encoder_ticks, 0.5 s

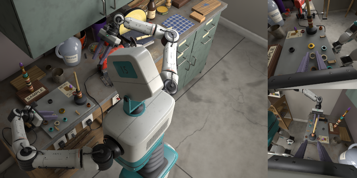R joints 117 58 -99 87 -43 79 126, 489 -194 256, 5 66 -75, 100 -8 0, 44. L joints 90 44 -105 71 -38 65 -85, 539 147 36, -7 -70 -71, -100 9 0, 28. Torso joints 349. Base. Camera -377 598 1436, 38 -50 -78, -78 -63 2
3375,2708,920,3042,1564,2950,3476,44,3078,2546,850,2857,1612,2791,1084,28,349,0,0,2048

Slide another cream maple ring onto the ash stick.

3375,2707,920,3041,1564,2950,3476,44,3186,2526,862,2918,1614,2811,1210,0,349,0,0,2048
